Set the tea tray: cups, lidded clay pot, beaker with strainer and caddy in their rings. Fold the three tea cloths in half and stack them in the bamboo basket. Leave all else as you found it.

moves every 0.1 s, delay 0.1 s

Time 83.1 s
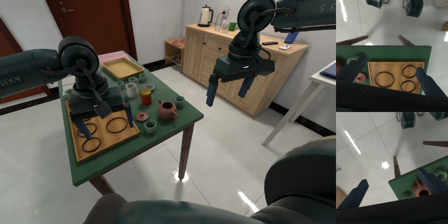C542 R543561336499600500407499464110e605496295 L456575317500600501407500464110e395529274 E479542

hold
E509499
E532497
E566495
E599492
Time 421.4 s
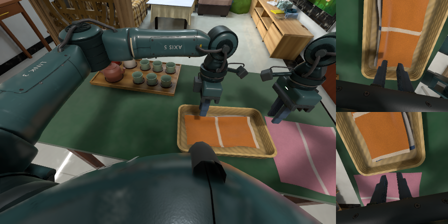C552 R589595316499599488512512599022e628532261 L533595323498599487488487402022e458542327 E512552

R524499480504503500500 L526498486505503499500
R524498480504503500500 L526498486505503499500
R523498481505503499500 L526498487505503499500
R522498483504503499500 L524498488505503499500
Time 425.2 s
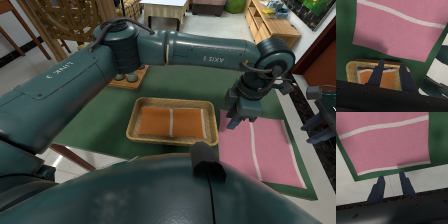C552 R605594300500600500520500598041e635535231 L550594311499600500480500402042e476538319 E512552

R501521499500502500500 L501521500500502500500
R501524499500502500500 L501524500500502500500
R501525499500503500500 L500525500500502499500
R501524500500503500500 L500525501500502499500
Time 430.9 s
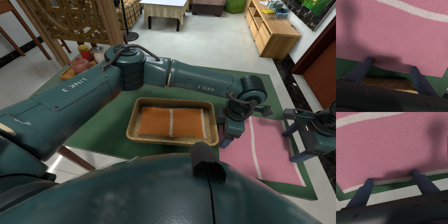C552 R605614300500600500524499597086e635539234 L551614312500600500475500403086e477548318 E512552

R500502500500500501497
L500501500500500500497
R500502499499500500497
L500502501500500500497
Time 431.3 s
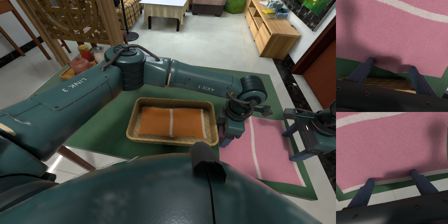C552 R605614300500600501524499597082e635539234 L551614312500600500476500403080e477548318 E512552

R500502499500500500497
L500501500500500501497
R500502499499500500497
L500502500500500500497
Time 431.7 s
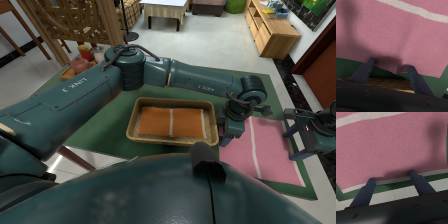C552 R605614300500600501524499597074e635539234 L551614312500600500476500403075e477548318 E512552

R500502500500500500497
L500501500500500500497
R500501499499500501497
L500501500500500500497
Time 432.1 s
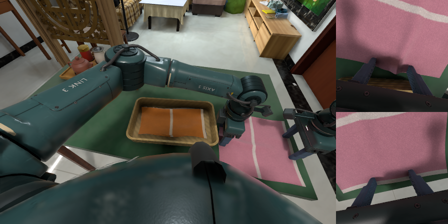C552 R606614300500600501524499597071e635539234 L551614312500600500476500403069e477548318 E512552

R500502500500500500497
L500501500500500500497
R500502499499500500497
L500502501500500500497
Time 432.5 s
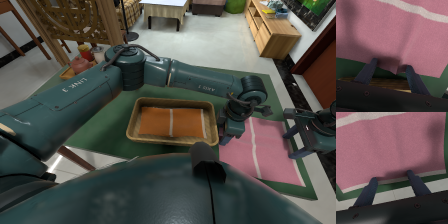C552 R605614300500600501524499597063e635539234 L551614312500600500476500403064e477548318 E512552

R500502499500500500497
hold
hold
hold
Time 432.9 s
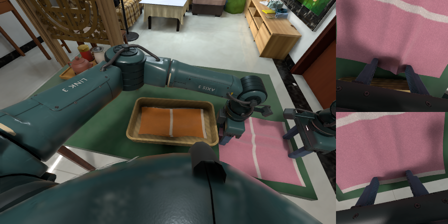C552 R606614300500600501524499597060e635539234 L551614312500600500476500403061e477548318 E512552

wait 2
R500502499499500500497 L500501500500500500497
R500502499499500500509 L500501500500500500496
R500502499499500500497
L500501501500500500497
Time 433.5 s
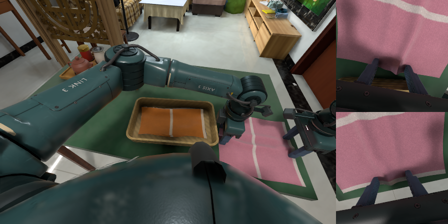C552 R605614300500600500524500597059e635539234 L551614312500600500476500403057e477548318 E512552

R500502499500500500497
L500501500500500500497
R500502499499501500497
L500502500500500501497
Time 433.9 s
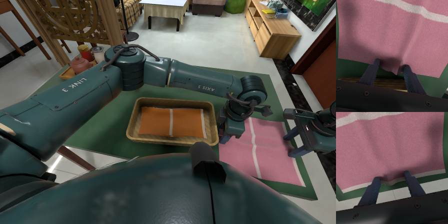C552 R605614300500600501524499597051e635539234 L551614312500600500476500403052e477548318 E512552

R500502500500500500497
L500501500500500500497
R500502499499500501497
L500501500500500500497
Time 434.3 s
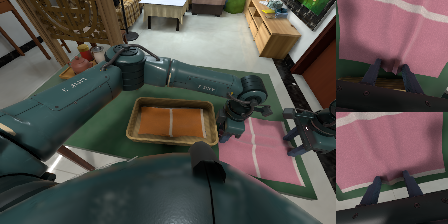C552 R605614300500600500524499597046e635539234 L551614312500600500476500403047e477548318 E512552

R500502500500500500497
L500502501500500500497
R500502499500500500497
L500501500500500500497
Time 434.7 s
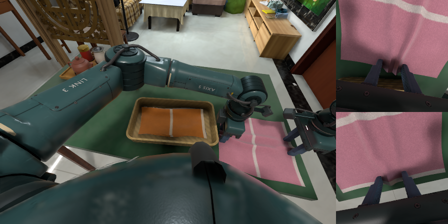C552 R605614300500600501524499597040e635539234 L551614312500600500476500403041e477548318 E512552

hold
R500501499499500500500
hold
hold
R500502499500500500497 L500501500500500500507
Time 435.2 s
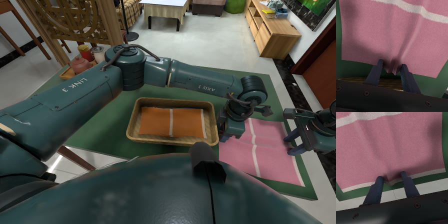C552 R605614300500600500524500597040e635539234 L551614312500600500476500403039e477548318 E512552

R500502499500500500496 L500500500
L500498500
R500501499499500500497 L500495500
R500501498 L500493500
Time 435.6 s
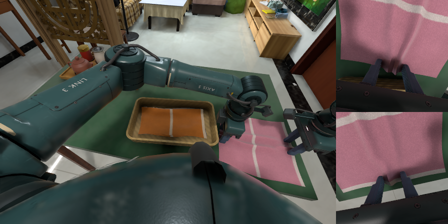C552 R605614300500600501524499597036e635539234 L550614312500600500476500403046e477548318 E512552

R500502498500500500497 L500492500
R500502497 L500493499
R500501497500500500497 L500494499
L500496500
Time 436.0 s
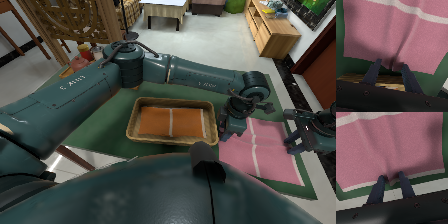C552 R605614300500600501524499597031e635539233 L550611311500600500476501403046e476546318 E512552

R500502499499500500497 L500498500
L500499500
R500501500500500500497
hold
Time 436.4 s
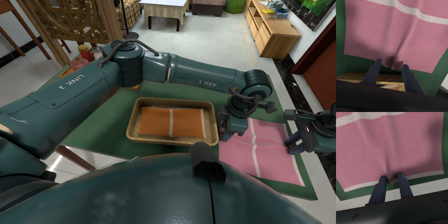C552 R605614299500600500524500597025e635539233 L550610311500600500476501403046e476546319 E512552

R500502500500500500497
hold
R500501500499500500497
hold
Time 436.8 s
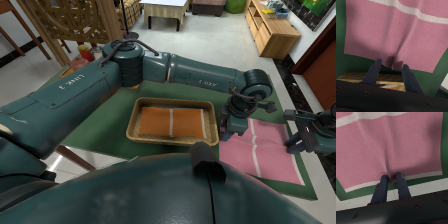C552 R605614299500600500524500597018e635539233 L550610311500600500476501403046e476546319 E512552

R500502500500500501497
hold
R500501499500500500497
hold
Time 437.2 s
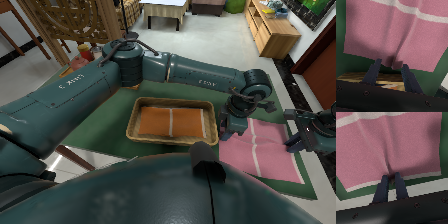C552 R605614299500600500524500597013e635539233 L550610311500600500476501403046e476546319 E512552

R500502500500500500497
hold
R500501500500500500497
hold
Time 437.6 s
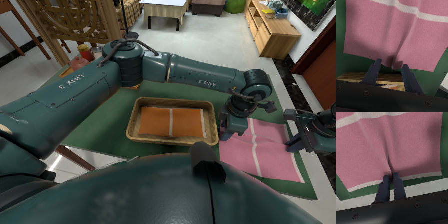C552 R605614299500600500524500597010e635539233 L550610311500600500476501403046e476546319 E512552

R500501501500500500497
R500500501
R500499502
R500497502
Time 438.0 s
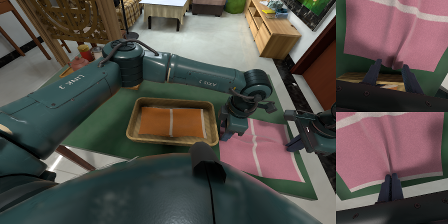C552 R605614299500600500524500597002e635539233 L550610311500600500476501403046e476546319 E512552

R500494501
R500492501500500500507
R499489501e501495500
R499488501e501495500
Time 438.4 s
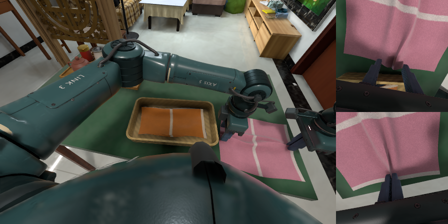C552 R605611299500600500524500597003e635538233 L550610311500600500476500403046e476546318 E512552

R499487500e499496499
R499488500e499497497
R499487501
R499488500
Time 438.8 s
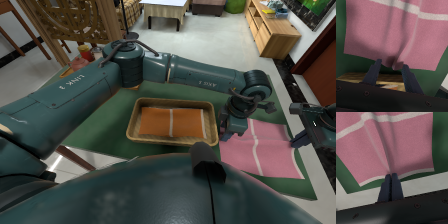C552 R605607299500600500524500597003e635537232 L550610311500600500476500403046e476546318 E512552

R499489500
R499492500
R500494501
hold
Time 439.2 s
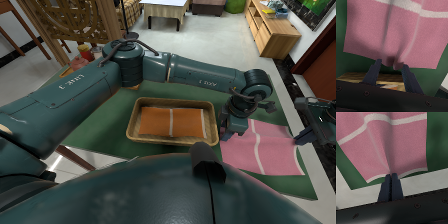C552 R604602299500600500524500597003e635536232 L550610311500600500476501403046e476546319 E512552

R500499500
hold
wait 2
R500499500
R500497500
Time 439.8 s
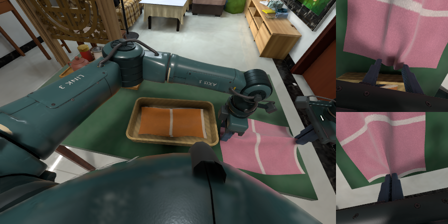C552 R604601299500600500524500597003e635536232 L550610311500600500476500403046e476546319 E512552

R500494500
R500492500
R499490501
R499489501
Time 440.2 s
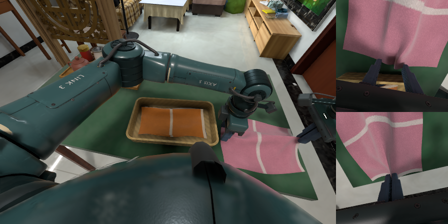C552 R604598299500600500524500597003e635536231 L550610311500600500476500403046e476546319 E512552

R500489500
R500489500
R499489500
R499489500
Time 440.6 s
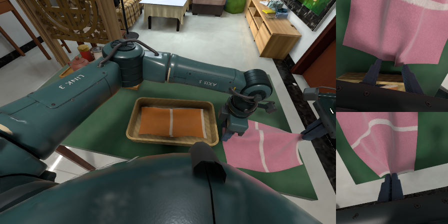C552 R604593300500600500524500597003e635535231 L550610311500600500476500403046e476546319 E512552

R500490500
R500491500
R500493501
R500496501
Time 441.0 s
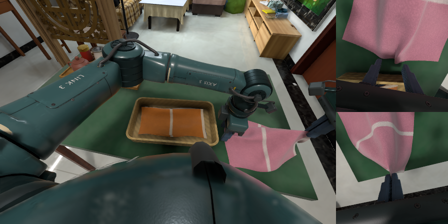C552 R604590300500600500524500597003e635534231 L550610311500600500476500403046e476546319 E512552

hold
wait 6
L501500499500500500508
L504500499
L508500498500499500500
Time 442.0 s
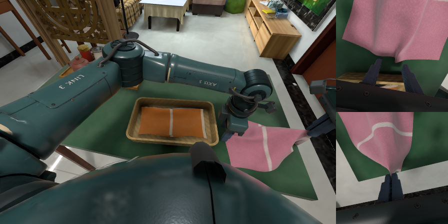C552 R604589300500600500524500597003e635534231 L551610311500600500476501403053e477546318 E512552

L511500498500498500500
L512501497500498500500
L511503498500498500500
L507505498
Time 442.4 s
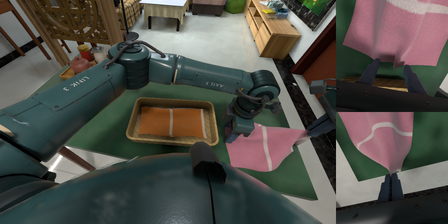C552 R604589300500600500524500597003e635534231 L555610310500600500478500402054e482546316 E512552

L503506500
L501507500
L500507500
L500506500
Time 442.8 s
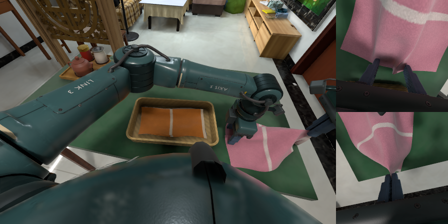C552 R604589300500600500524500597003e635534231 L557612310500600500479500402054e482547315 E512552

L500505500
hold
L500502500
hold
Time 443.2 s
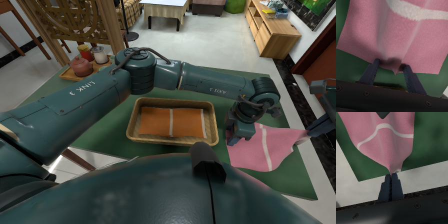C552 R604589300500600500524500597003e635534231 L557614310500600500479500402054e483548315 E512552

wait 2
L500501500500500500497
hold
L500501500500500500497
hold
